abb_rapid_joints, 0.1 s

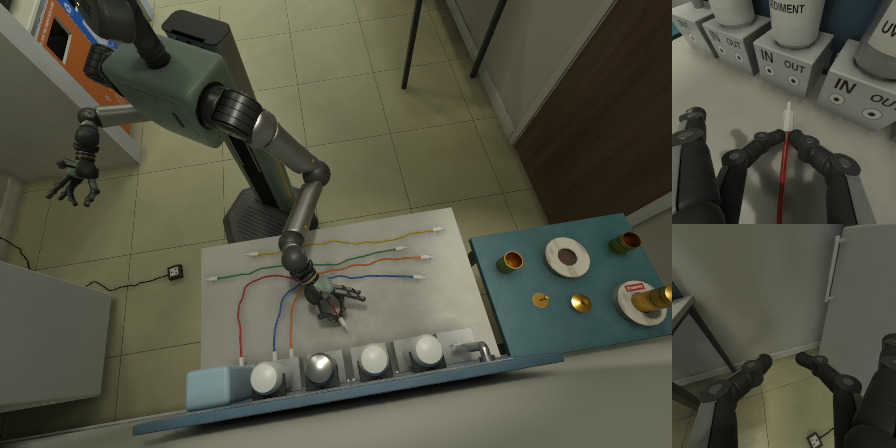R joints -24 5 46 136 -69 -15 129, 438 -317 123, 88 32 -35, 34 -94 -1, 26, tips 0 -23 145, 23 102 129, 0 21 147, -23 103 129. L joints -19 27 22 114 39 -71 105, 396 675 62, 31 72 -62, 89 -44 -8, 2, tips 0 14 144, 23 -90 139, 0 -6 145, -23 -93 137. Torso joints 752. Base. Camera 515 786 1138, -34 -21 -92, -43 90 -5
T_ROB_R: MoveAbsJ [-24.2,5.1,46.4,135.5,-69.0,-14.6,129.1], vmax, fine, tool0;
T_ROB_R: g_MoveTo 26.2;
T_ROB_R: Set_thumb [0.0,-22.9,145.0];
T_ROB_R: Set_index [23.0,102.4,129.1];
T_ROB_R: Set_middle [0.0,21.1,146.7];
T_ROB_R: Set_ring [-23.0,102.8,128.8];
T_ROB_L: MoveAbsJ [-18.7,27.4,22.4,113.9,38.8,-71.3,104.6], vmax, fine, tool0;
T_ROB_L: g_MoveTo 2.2;
T_ROB_L: Set_thumb [0.0,14.1,144.3];
T_ROB_L: Set_index [23.0,-89.7,139.4];
T_ROB_L: Set_middle [0.0,-5.8,145.5];
T_ROB_L: Set_ring [-23.0,-92.9,137.1];
Set_torso [751.9];
Set_base [0.0,0.0,0.0];

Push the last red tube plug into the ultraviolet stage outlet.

T_ROB_R: MoveAbsJ [-24.3,5.0,46.3,135.5,-69.0,-14.7,129.0], vmax, fine, tool0;
T_ROB_R: g_MoveTo 26.7;
T_ROB_R: Set_thumb [0.0,-22.5,145.0];
T_ROB_R: Set_index [23.0,102.4,129.0];
T_ROB_R: Set_middle [0.0,20.6,147.0];
T_ROB_R: Set_ring [-23.0,102.6,129.3];
T_ROB_L: MoveAbsJ [-18.2,20.1,27.4,118.5,23.2,-68.0,98.9], vmax, fine, tool0;
T_ROB_L: g_MoveTo 0.0;
T_ROB_L: Set_thumb [0.0,7.1,142.3];
T_ROB_L: Set_index [23.0,-87.0,140.7];
T_ROB_L: Set_middle [0.0,4.2,141.5];
T_ROB_L: Set_ring [-23.0,-86.9,141.1];
